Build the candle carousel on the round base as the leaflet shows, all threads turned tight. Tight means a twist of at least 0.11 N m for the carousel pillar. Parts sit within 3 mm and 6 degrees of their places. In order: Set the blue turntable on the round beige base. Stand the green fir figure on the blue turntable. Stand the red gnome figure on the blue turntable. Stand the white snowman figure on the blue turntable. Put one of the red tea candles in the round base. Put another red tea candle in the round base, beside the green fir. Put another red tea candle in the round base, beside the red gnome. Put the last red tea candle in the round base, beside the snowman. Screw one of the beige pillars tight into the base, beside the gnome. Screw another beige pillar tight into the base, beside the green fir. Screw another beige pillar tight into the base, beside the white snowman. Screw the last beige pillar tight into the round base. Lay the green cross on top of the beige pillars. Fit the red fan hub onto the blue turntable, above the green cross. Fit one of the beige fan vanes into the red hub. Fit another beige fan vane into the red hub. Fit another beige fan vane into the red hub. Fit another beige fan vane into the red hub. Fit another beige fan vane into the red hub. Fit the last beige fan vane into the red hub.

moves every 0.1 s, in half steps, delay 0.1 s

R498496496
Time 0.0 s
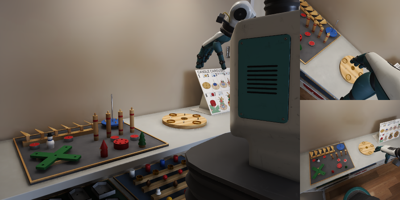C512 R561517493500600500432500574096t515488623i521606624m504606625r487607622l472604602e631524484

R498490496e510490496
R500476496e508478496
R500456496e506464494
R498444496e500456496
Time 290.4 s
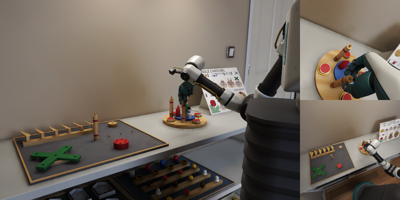C512 R543567549500600501474499597016t516530625i524562626m506562625r490541558l478540552e605559486

R500498496500384498500m500499500
R498498494498386498500i500501500m500499500r500500502l500500502
R498498494498388498500r500500504l501498503
R500496496498390500500m500501501l501499505
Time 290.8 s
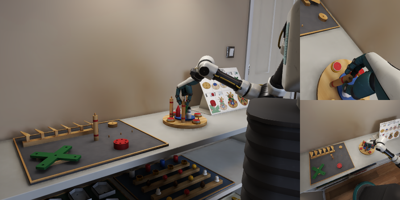C512 R543567549501600502414500551020t516529625i524565626m506563625r491541559l478540553e629550504

R500496498498394500500t499500500i500499500r499500504
R500496500498398500500l500500503
R500496500498396500500t499506500i500494500m501495500r500499504l500500503
R498496500498392500500t500506500l500500502
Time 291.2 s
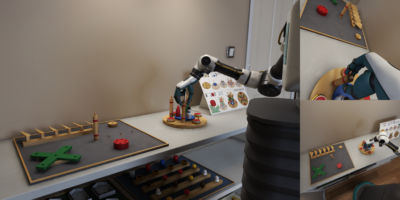C512 R543567549501600502402502482020t515529625i524564626m506564626r490541564l479539558e634537516

R498496498498402500500t500506500i500499500m500499500
R500496496498438500500t500502499i499498499m500498499
R502494496t500506498i499495499m500496499r500500499l500500499
Rt500510497i499493498m500495498r500500497l501500497
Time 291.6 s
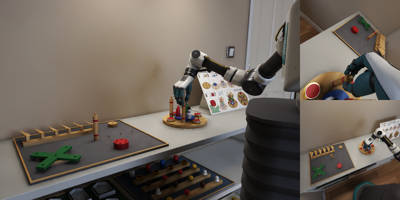C512 R543567550500600501425501433014t515533625i524562626m506561626r490540566l479539560e618536517

Rt500508498i499495499
R502494496500502500500t501509498r500500497l501500497
R502496498500530500500r500500497l500500497
R502496498502572500500t501508498r500500497
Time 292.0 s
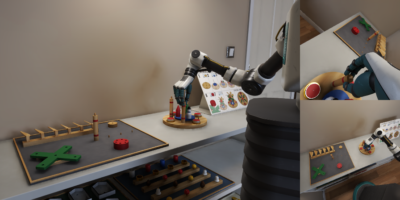C512 R543567549500600501424501435013t515533625i524561626m507561626r490540563l479539556e618536517

R504496496502598500500r500500497l500501498
R502496496500604502500r500501498
R500496496500602504500t501509497i499495498m499494498l500501499
R500496496500602504500i499494498r499501498l500501498
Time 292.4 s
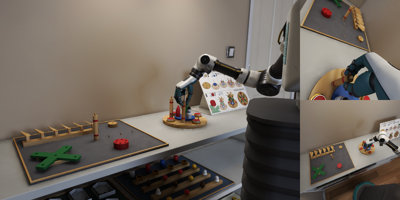C512 R543567549501600501401501484013t514534625i524561626m507562626r490540560l479540554e634537517

R500496496502604502500t502510497
R498496496500608502500r500501498
R498494498500610500500l500501499
R498494498500612500500t501510497r500501499
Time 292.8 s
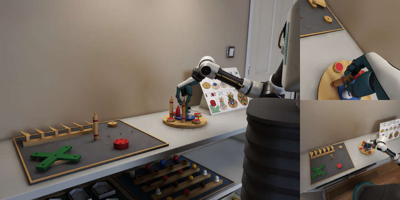C512 R543567549499600501420499560012t514534624i524561626m506561626r490541557l478541552e633548506

R498496498502616500500
R498496496502618498500
R498496496500620498500r500501499
R498496496500572498500t501505498i500498499m500498499
